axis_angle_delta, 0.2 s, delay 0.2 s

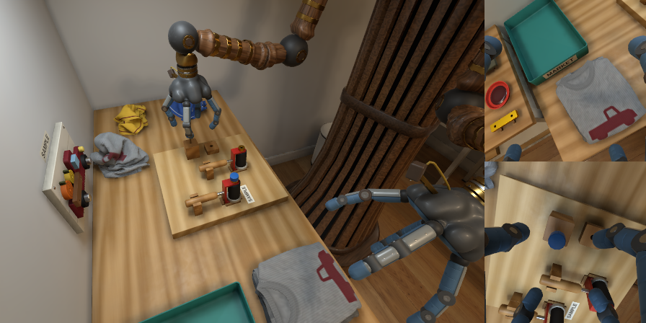R 603 -329 187, 0 0 -100, -75 66 0, 114, tips 0 -72 179, 59 0 179, 0 62 179, -60 0 179. L 603 325 276, 62 -29 -73, -16 -96 24, 195, tips 0 110 179, 110 0 179, 0 -110 179, -110 0 179. Base. Camera 923 337 699, -46 -56 -69, -79 61 3

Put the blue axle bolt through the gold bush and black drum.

right position: 1.4 -2.0 -1.6; rotation: -0.03 -0.02 1.00 13.8; gripper: 7.9; thumb: 0.0 1.9 0.0; index: -1.9 0.0 0.0; middle: 0.0 -1.9 0.0; ring: 1.9 0.0 0.0
left position: 0.0 0.0 0.0
base: 0.0 0.0 0.0
